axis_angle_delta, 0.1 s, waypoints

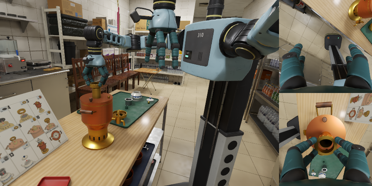R 554 -113 321, -1 0 -100, 90 -44 -1, 42, tips 19 -28 130, 19 30 131, -19 29 131, -19 -28 131. L 362 196 464, 0 0 -100, 0 -100 0, 112, tips 19 66 131, 19 -66 131, -19 -66 131, -19 66 131. Base. Camera 532 629 510, -24 -92 -31, -97 24 5

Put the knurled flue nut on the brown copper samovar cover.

right position: 0.0 0.0 -3.5; rotation: 0.76 -0.59 -0.26 0.2; gripper: 2.7; thumb: 0.0 2.7 -1.0; index: 0.2 -4.5 -2.4; middle: 0.2 -4.4 -2.3; ring: 0.2 4.2 -2.2
left position: 0.0 0.0 0.0
base: 0.0 0.0 0.0
